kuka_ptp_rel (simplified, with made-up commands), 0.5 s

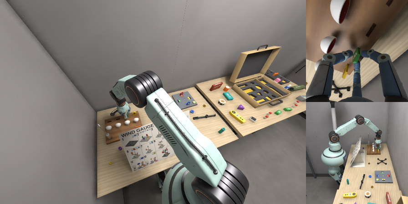R joints -27 55 76 -3 44 26, 526 283 54, 0 0 -100, 100 6 0, 25, tips 0 -20 147, 18 11 146, -17 10 146. Torso joints 305. Base. Camera 43 189 771, 60 -17 -78, -27 -96 0

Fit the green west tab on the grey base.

PTP_REL {A1 -0.01, A2 0.19, A3 -0.14, A4 -0.01, A5 -0.05, A6 0.02}
GRIP(15.0)
SET_thumb({thumb_x 0.0, thumb_y 5.0, thumb_z -0.1})
SET_index({index_x -4.4, index_y -2.7, index_z 0.3})
SET_middle({middle_x 4.0, middle_y -2.3, middle_z -0.2})
